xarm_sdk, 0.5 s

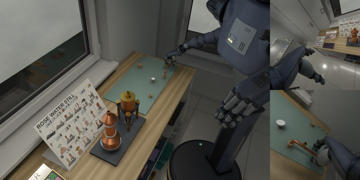R 72 -608 78, 0 0 -100, 67 -74 0, 24, tips 15 27 125, 24 66 125, 7 67 126, -10 40 66, -21 39 59. L 410 350 639, 0 0 -100, -100 0 0, 96, tips 15 12 123, 21 -106 124, 4 -106 125, -13 -107 122, -28 -104 102. Base. Camera 810 645 1077, -26 -70 -66, -94 33 2
right.set_servo_cartesian([71.8, -607.5, 78.2, 179.9, -0.2, 42.3])
right.set_gripper_position(216)
right.move_thumb(15.2, 27.1, 124.7)
right.move_index(23.6, 66.4, 125.4)
right.move_middle(6.6, 66.7, 125.5)
right.move_ring(-9.9, 40.1, 66.3)
right.move_little(-21.1, 39.2, 59.4)
left.set_servo_cartesian([410.1, 350.4, 638.8, 179.9, -0.2, -89.8])
left.set_gripper_position(850)
left.move_thumb(15.0, 12.0, 123.1)
left.move_index(21.1, -105.7, 124.2)
left.move_middle(4.0, -106.2, 125.3)
left.move_ring(-12.5, -106.9, 121.5)
left.move_little(-28.1, -104.4, 102.2)
base.move(0.0, 0.0, 0.0)

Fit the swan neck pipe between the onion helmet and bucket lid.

right.set_servo_cartesian([71.5, -607.5, 78.6, 179.9, -0.1, 42.2])
right.set_gripper_position(99)
right.move_thumb(15.3, 34.4, 124.7)
right.move_index(23.6, 60.2, 125.5)
right.move_middle(6.6, 59.3, 125.6)
right.move_ring(-10.2, 40.1, 66.1)
right.move_little(-21.5, 39.2, 58.6)
left.set_servo_cartesian([410.2, 350.7, 638.6, 179.9, -0.2, -89.8])
base.move(0.0, -0.1, 0.0)
